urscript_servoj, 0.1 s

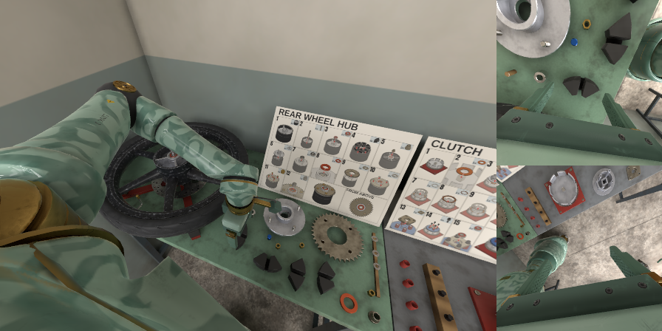R joints 27 133 -18 112 159 -97 33, 314 -477 381, 1 0 -100, 0 -100 0, 110. L joints 94 51 -118 130 -135 81 -17, 333 209 59, -1 0 -100, -98 -21 1, 92. Torso joints 331. Base. Head 35 45. Camera 135 46 570, 58 41 -71, 57 -82 0
servoj([0.4632, 2.3244, -0.3226, 1.9538, 2.7828, -1.6873, 0.5841]) # right
rq_move(0) # right
servoj([1.6369, 0.8904, -2.0623, 2.2696, -2.3608, 1.4158, -0.3006]) # left
rq_move(43) # left
set_torso([0.331])
set_base([0.000, 0.000, 0.0000])
set_head([0.6097, 0.7846])

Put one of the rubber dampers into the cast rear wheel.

servoj([1.6301, 0.8905, -2.0630, 2.2655, -2.3658, 1.4089, -0.2992]) # left
set_base([0.000, 0.000, -0.0001])
set_head([0.6069, 0.7856])
